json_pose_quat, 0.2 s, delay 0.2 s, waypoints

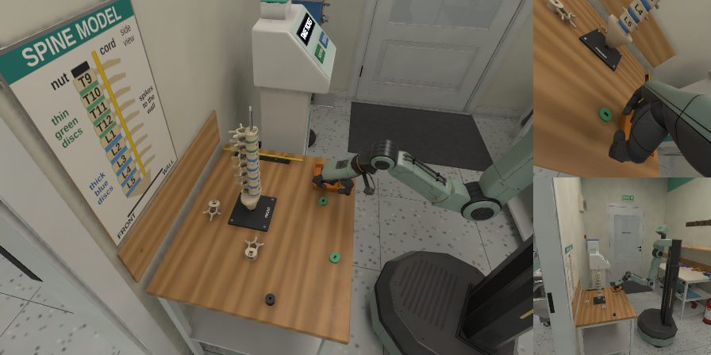R 561 175 46, 5 -21 -98, 97 24 0, 21, tips 22 28 128, 23 85 130, 8 53 90, -13 49 80. Base. Camera 319 886 825, 43 -57 -71, -80 -59 -1
{"arm": {"position": [0.561, 0.175, 0.046], "rotation": [0.084, 0.611, 0.784, -0.066], "gripper": 0.021, "thumb": [0.022, 0.028, 0.128], "index": [0.023, 0.085, 0.130], "middle": [0.008, 0.053, 0.090], "ring": [-0.013, 0.049, 0.080]}, "base": [0.000, 0.000, 0.000]}

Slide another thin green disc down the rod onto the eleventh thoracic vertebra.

{"arm": {"position": [0.573, 0.198, 0.020], "gripper": 0.020, "thumb": [0.022, 0.028, 0.129], "index": [0.023, 0.084, 0.130], "middle": [0.008, 0.053, 0.089], "ring": [-0.014, 0.048, 0.079]}, "base": [-0.001, 0.000, 0.000]}
